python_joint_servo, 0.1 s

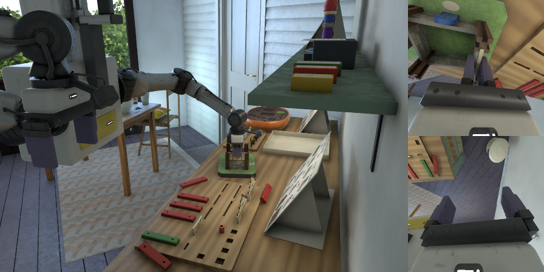R joints 16 119 3 125 124 -89 31, 312 -413 501, 0 0 -100, 0 -100 0, 94. L joints 69 77 -97 90 85 -62 23, 429 553 103, 0 0 -100, 17 -99 0, 11. Torso joints 556. Base. Camera 664 -821 690, -26 91 -34, 96 27 -2
right.servo_j([0.274, 2.082, 0.050, 2.179, 2.171, -1.559, 0.546])
right.gripper.move(0.094)
left.servo_j([1.199, 1.350, -1.693, 1.567, 1.487, -1.088, 0.409])
left.gripper.move(0.011)
torso.move(0.556)
base.move(0.000, 0.000, 0.000)

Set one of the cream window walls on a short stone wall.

left.servo_j([1.198, 1.350, -1.693, 1.567, 1.485, -1.085, 0.411])
left.gripper.move(0.016)
